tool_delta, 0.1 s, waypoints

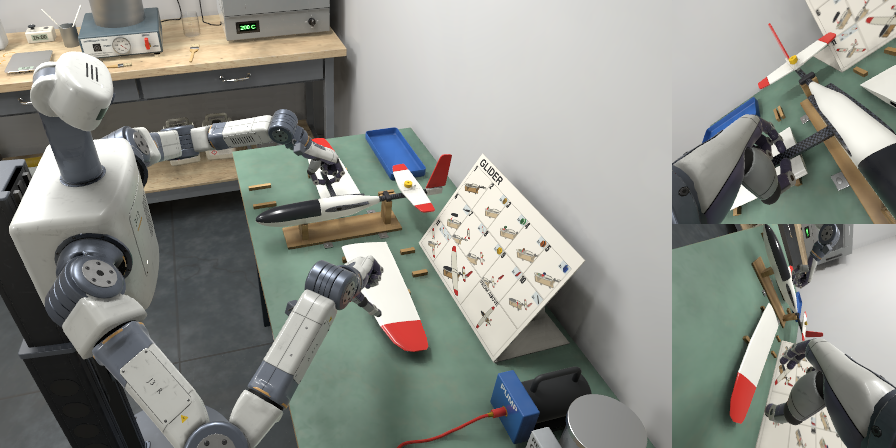R 71 838 818, 56 82 13, -13 -7 99, 64, tips 15 7 125, 23 86 125, 6 86 125, -10 40 66, -21 39 60. L -29 910 1337, 7 99 -8, -96 4 -28, 3, tips 18 -34 106, 19 -58 108, 6 -45 63, -10 -43 56, -22 -42 50. Base. Camera 1000, 0 62 78, 100 1 0

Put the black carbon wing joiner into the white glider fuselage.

R500500499500500500501t500500500i500500500r500500500l500500499 L518501502500501501497t501492496i501509495m500501500r500500500l500500500 B500500500
